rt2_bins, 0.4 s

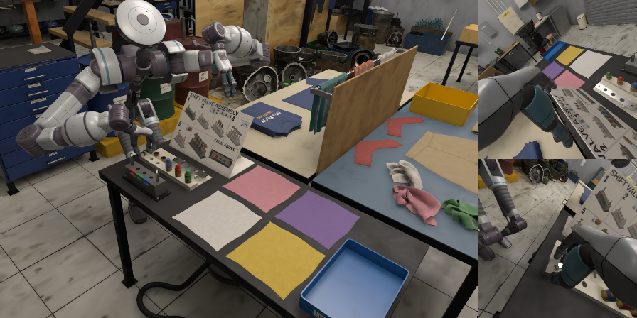R 514 -160 41, 1 0 -100, -28 96 0, 35, tips 21 31 153, 30 86 154, 5 85 155. L 637 193 344, 0 0 -100, -100 0 0, 119, tips 22 14 152, 30 -130 154, 6 -130 154. Base. Camera 1962 -606 941, -69 48 -53, 54 84 5

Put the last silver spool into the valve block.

0 129 128 128 128 128 128 203 128 131 128 128 123 128 128 128 128 128 128 128 128 128 128 0 128 128 128 128 128 128 128 128 128 128 128 128
